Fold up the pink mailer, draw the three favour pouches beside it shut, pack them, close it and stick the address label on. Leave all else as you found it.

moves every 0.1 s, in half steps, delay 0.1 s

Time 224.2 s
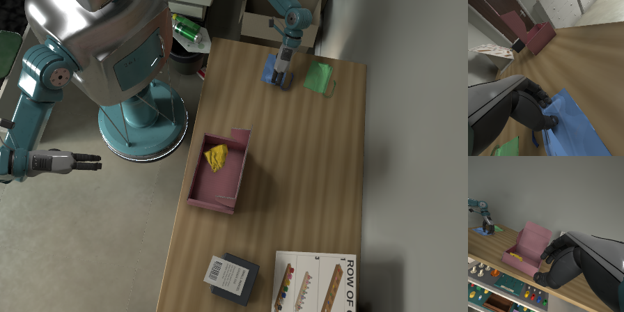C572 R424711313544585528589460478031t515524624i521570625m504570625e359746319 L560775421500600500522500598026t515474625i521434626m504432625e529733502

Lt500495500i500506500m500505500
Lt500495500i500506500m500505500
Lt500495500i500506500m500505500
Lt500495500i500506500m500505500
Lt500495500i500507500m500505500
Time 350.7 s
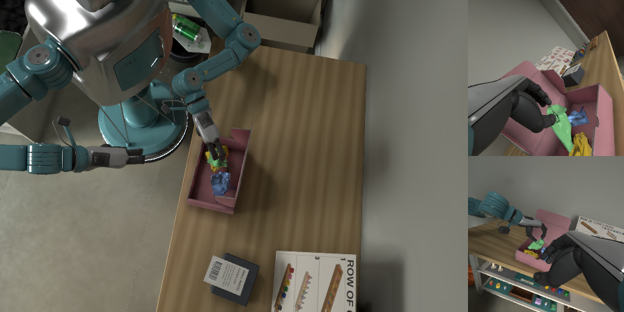C572 R448725325526586543596483477031t515524625i521569625m504570625e341704318 L502740332524588459454547575037t515480624i521429624m505427624e524733424

R528516514 L476438591491496494500t499493500i500504501e521486517
R507504502 L486448597493498498500t499486501i501510501m500502501e523490527
L496456604495502504500t498489500i500509500e529494541
L521470590500506513500e536502563
L551488564505510524500i500502500
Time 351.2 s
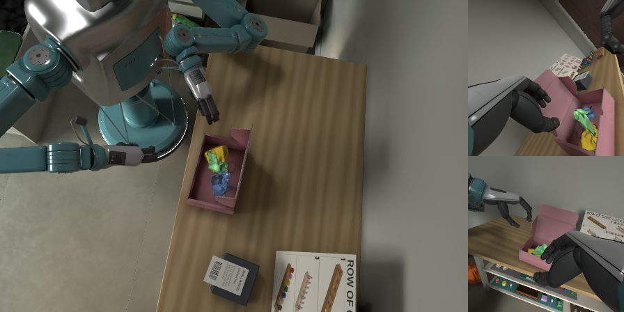C572 R453729328522586546597488477031t515524625i521569625m504570625e348704312 L498725356525585453454553571034t515478624i521429625m504430626e530730431

L562498546508512527500
L557502542507510522500t500499500
L550504542505508519500
L547504542503508518500
L544504547505508516500
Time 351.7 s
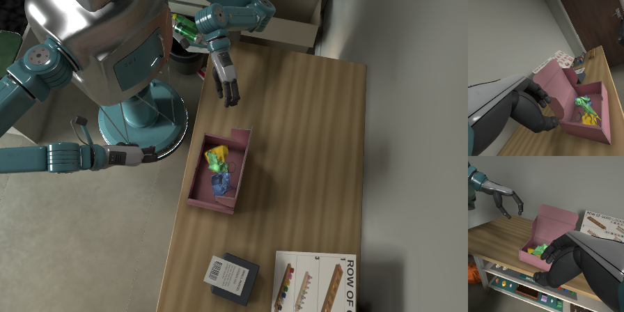C572 R453728328522586546596488477031t515524625i521569625m504570625e348704312 L511725369503590456452540578032t515477624i521430625m504430626e537733453

L538504556505508516500e509494594
L536506563505508516500
L533506566505510516500
L527504565505510516500
L518504567503508518500
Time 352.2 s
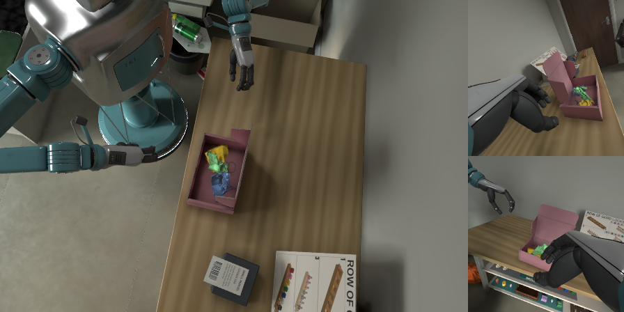C572 R453728328522586546596488477031t515524625i521569625m504570625e348704312 L520727385486591460453530583032t515476624i521430625m504430626e538732478

L511504570505508519500
L507506572506508518500
L510506573506510518500
L518508577507512522500
L522508579507512525500e448416603
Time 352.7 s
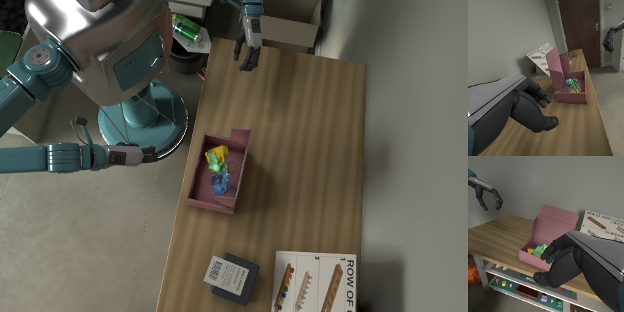C572 R453728328522586546596488477031t515524625i521569625m504570625e348704312 L522728404469588465456519588032t515476624i521430625m504430626e531725504

L516504553503508518500e461422570
L506500521e484458525
Le498492501
hold
hold
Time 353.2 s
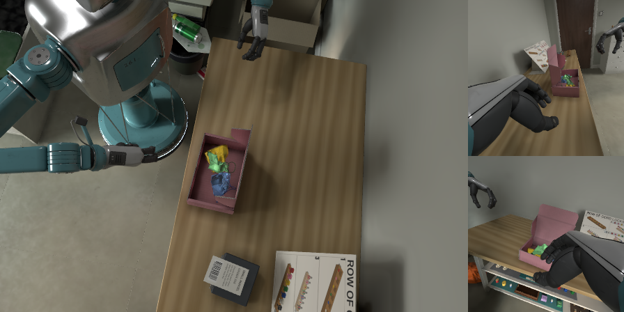C572 R453729328522586546596488477031t515524625i521569625m504570625e348704312 L524728413459585469459513590032t515476624i521430625m504430626e524712518

hold
hold
L498502501
hold
hold
hold
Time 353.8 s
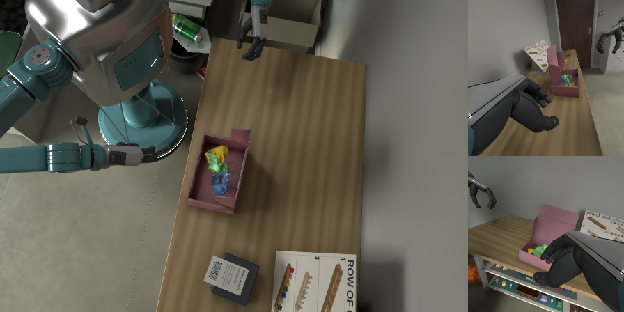C572 R453728328522586546596488477031t515524625i521569625m504570625e348704312 L524728413459585469458513590032t515476624i521430625m504430626e523711519

hold
R498492501e498490501 L498492501e500502497
R498476501e497476502 L498476501e501498494
R498458501e500462503 L498458501e501492492
R498448501e501458502 L498448501e503488488
R500450500e501460502 L500450500e502484486
R500456500e501464502 L500456500e502482489
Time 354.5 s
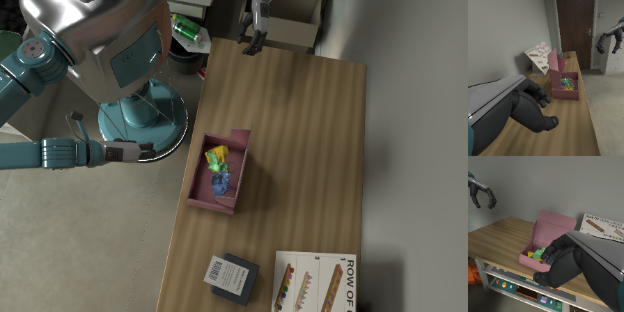C572 R453721328522586546596488477031t515524625i521569625m504570625e348697313 L524721413459585469458513590032t515476624i521430625m504430626e524710517

R500464500e501468502 L500464500e498480491
R502466499e501472502 L500468500e497480492
R502470499e503478500 L502468499e497478492
R502478499e503484500 L503478498e494478495
R502492499e503496500
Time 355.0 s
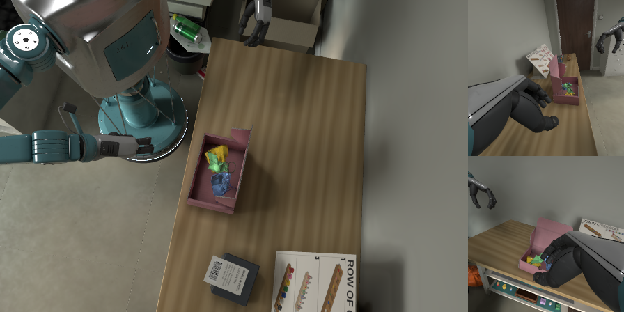C572 R453710328522586546597488477031t515524625i521569625m504570625e349689313 L524711413458585469458513590032t515476624i521430625m504430626e523705515

hold
R502502499
hold
hold
hold
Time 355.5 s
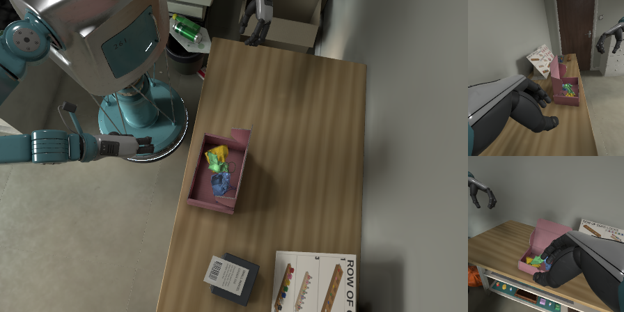C572 R454710328522586546597488477031t515524625i521569625m504570625e349689313 L524710413458585469458513590032t515476624i521430625m504430626e523704514

B501496503
B502488510
B504477518
B506467526
B507458533
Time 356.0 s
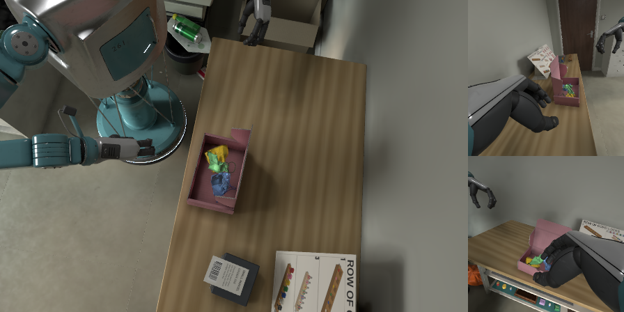C572 R454709325521586546597488480031t515524625i521569625m504570625e350689307 L522710412459585467456513589032t515476624i521430625m504430626e518704513

B509450539
B511444544
B512440547
B513437550
B513435552
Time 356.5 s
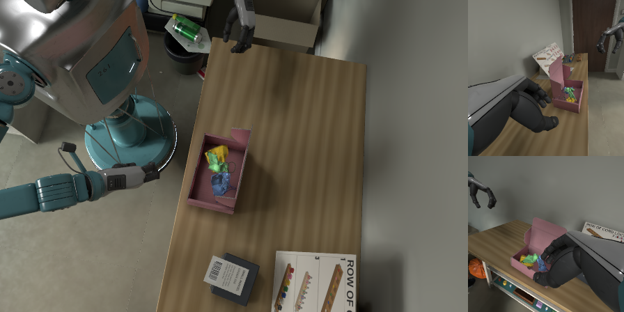C572 R458710307513586549599488495031t515524625i521569625m504570625e358689274 L512710404465585462443513581032t515476624i521430625m504430626e492703503

B513435552
B513436550
B512440547
B511445544
B509452539
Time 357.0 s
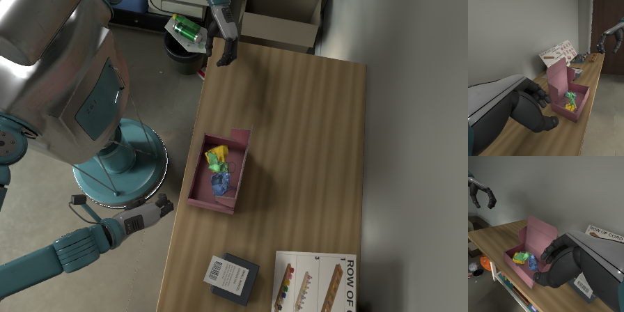C572 R467710286503586551598488514031t515524625i521569625m504570625e375689234 L501710391473585456428513568032t515476624i521430625m504430626e463703486

B507459532
B506468525
B504478518
B502488510
hold
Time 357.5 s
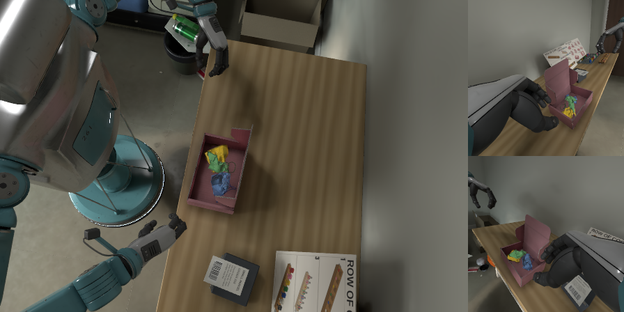C572 R474710275498586551596488525031t515524625i521569625m504570625e389689213 L496710383478586453421513560032t515476624i521430625m504430626e447703473

hold
hold
hold
hold
R536528501511508504500t500495499i500506500m500505500 L531528481493494508500t500505500i500495500m500495500
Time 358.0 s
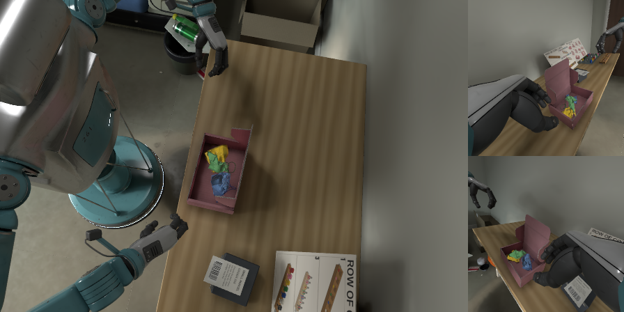C572 R474710275497586551596488525031t515524625i521569625m504570625e389689212 L496710383478585453421513560032t515476624i521430625m504430626e447703472

R570558499519516508500t500489499i500511500m500510500 L563558464487486515500t500511500i500489500m500489500
R590576499523518510500t500490500i500511500m500510500 L582574453482482519500
R588574500524520509500 L582572453483482518500
R584572501524520509500 L576570455483482518500
R586572500524520509500t500499500 L579570455483482518500i500499500
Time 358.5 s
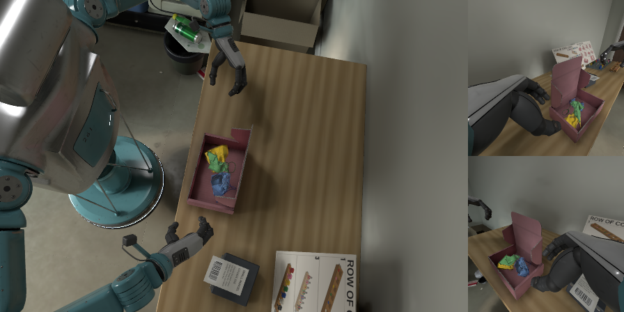C572 R490722276499577564599492512052t515513624i521581625m504581625e401699214 L510723374474577441414508550052t515486624i521420625m504419626e454717462

R587572502524520509500 L579574452483480518500
R586570510522520509500 L576570447485482517500
R579552535515516506500 L558552431487486513500
R568532559510510503500e565526536 L539530415492490506500
R544514562 L516514425497494502500
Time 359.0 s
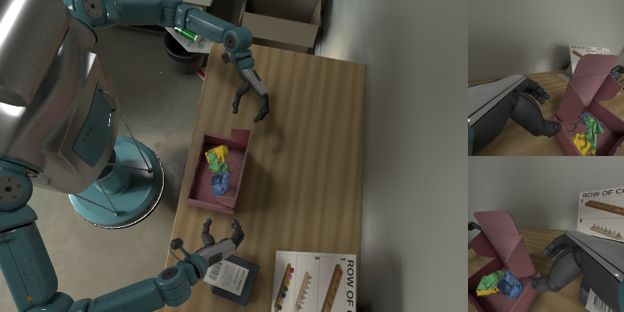C572 R512739279504563578600499496054t515513624i521581625m504581625e417713222 L529739360472563428407500537054t515487624i521419625m504419626e463729445

R522504549 L500504444
R510498543500502500500 L492498456
R508500540 L491498462
R504500515 L496500485
R498498491 L502500509
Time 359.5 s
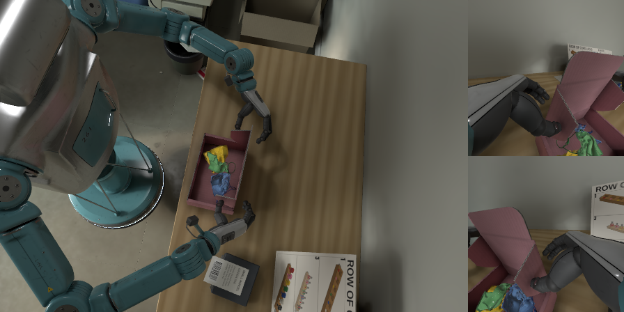C572 R519741293505561579600500493054t515513624i521581625m504581625e425716227 L530741345473562426406500534054t515487624i521419625m504419626e467732435

R495498476 L505500524
R496502475498498501500t500499500i500501500m500501500 L503494528502498499500
R502510476497488510500 L497466542511496492500
R505518484498476517500 L490434556521492484500t500497500i500503500m500503500
R507520490497470520500 L488414547527490482500t500495500i500505500m500505500
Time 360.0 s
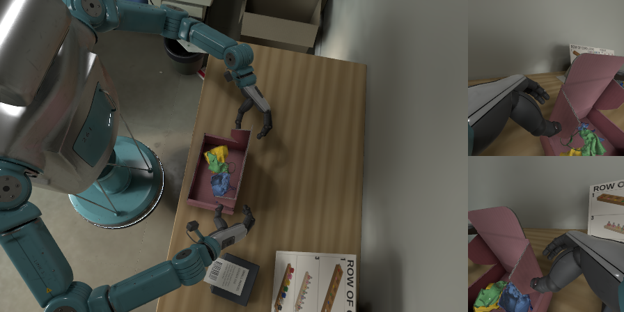C572 R518742288501562578600503497055t515512624i521582625m504582625e425715227 L530738351475565428406501533054t515487624i521419625m504419626e466730439

R507520490496468521500 L491410524528490481500t500495500i500505500m500506500
R509522488496468521500 L496406498530490480500t500496500i500504500
R510526493496468521500 L498402481531488481500t501492499i500505499m500503499
R508536504495470519500 L497404470529488483500t500499500i500502500m500501500
R508546517493474518500 L495412461529490483500t500495500i500504500m500503500
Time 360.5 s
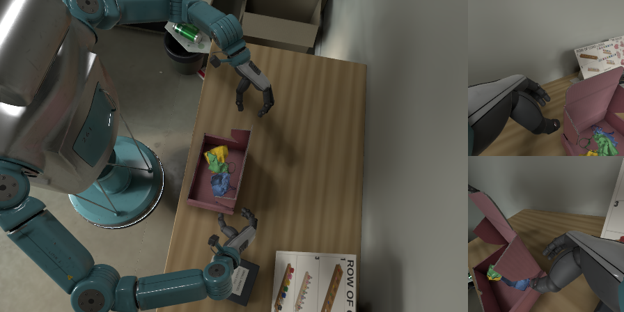C572 R519748285468561572595521524055t515512624i521582625m504582625e440714238 L529715356495584446404510525040t515481624i521426625m504425625e474716441

R501552534496484511500 L489432443529490483500t500502500i500499500m500499500
R497550545 L481454422529490483500i500499500m500499500
R496534531498500501500 L473478405528492484500
L470494397526494485500
R501500502 L470504395526494488500e516458389
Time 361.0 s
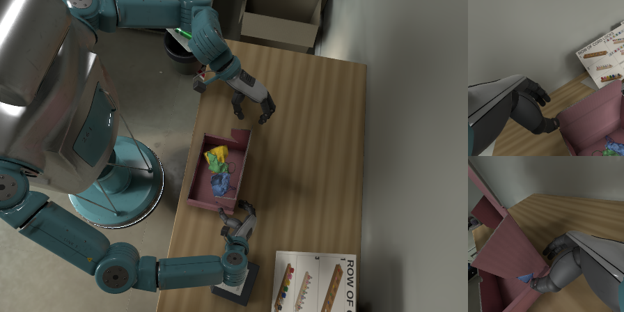C572 R518759293454560566589530535055t515512624i521582625m504582625e448716249 L526700340512594470404519520040t515480624i521426625m504426625e487701420

L467506394526494488500e508444391
R500500500 L466504393525496486500e500424397
L469504400523496487500e490418404
L483502438514496492500e489446436
Le494480479
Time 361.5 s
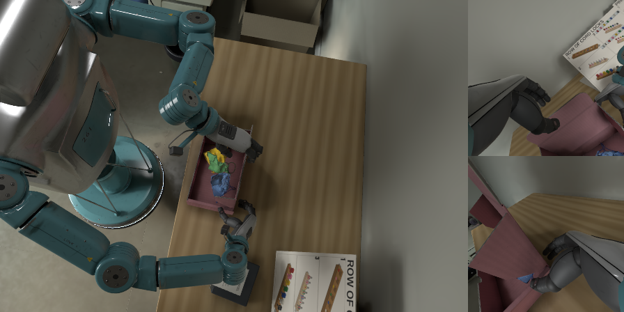C572 R519759293454560566589530535055t515512624i521582625m504582625e448716249 L519702314524597493405525520040t515481624i521426625m504426625e489685392

hold
hold
hold
L499500498
hold
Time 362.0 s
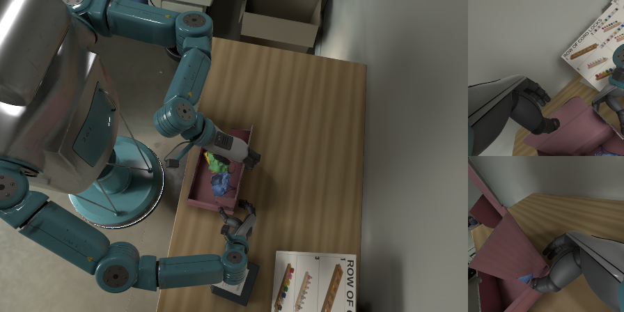C572 R519759293454560566589530535055t515512624i521582625m504582625e448716249 L518702311525597495405526520040t515481624i521426625m504426625e488682389

R500500503
hold
hold
hold
R496506501 L502522499t500495500i500505500m500505500
R491514504 L505542496t500490500i500509500
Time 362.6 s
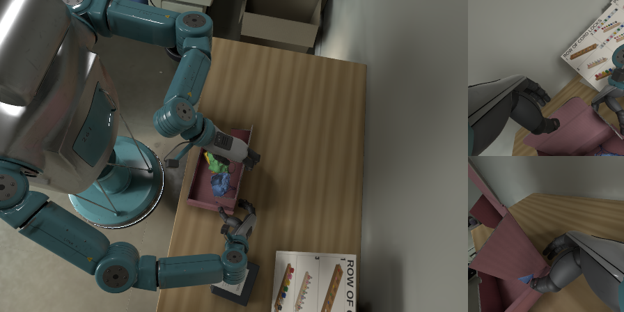C572 R519759293454560566589530535055t515512624i521582625m504582625e448716249 L518702311525597495405526520040t515481624i521426625m504426625e488682389

R492518503 L506554498i500504500m500505500
R496516501 L506550498t500497500i500504500m500505500
L503532498t500498500i500503500m500505500
R498504501 Lt500495499i500505499m500502499
Lt501483496i499511497m500505498
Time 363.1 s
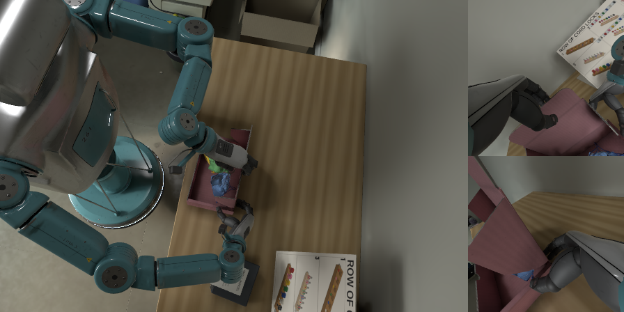C572 R517762294454560566589530535056t516511624i521582625m504582625e447718249 L519713311525597495405526520024t515472624i521434625m504434625e488689390

Lt502481494i499512496m500505498
Rt499500500 Lt502478491i499514495m500508497
Lt502484493i500511496m500506498
Lt502485493i500514495m500506498
Rt498500500 Lt502485493i500515494m500505499
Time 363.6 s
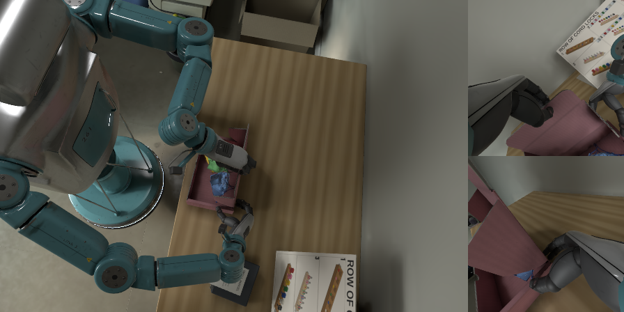C572 R517762294454560565589530535056t516511624i521582625m504582625e447718249 L519713310525597495405526520000t516456620i520443623m504442622e488689390

Lt502484493i499516494m500506499
Lt502483492i498517493
Lt502481491m500506498
L498502501499500498500t502480491i500518493m500507498
L488504504497500487500
Rt498501500 L475508507495500474500
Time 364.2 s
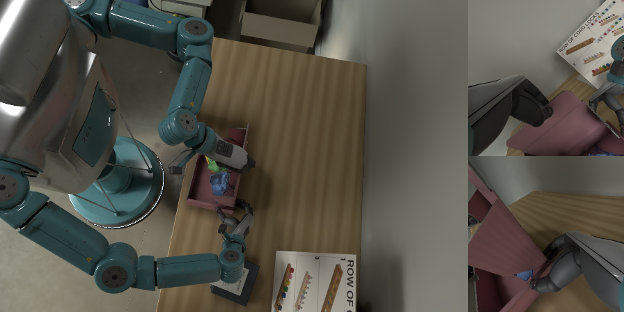C572 R517762294454560565589530535056t515511624i521582625m504582625e447718249 L519713310526596494406527520000t515456621i517444624m504444623e488689390

L469514506493500465500t503479490i501519491m501507496e503510510
L470518507492500463500
L473522508493500465500
L476528508493500468500
L479534506495500466500
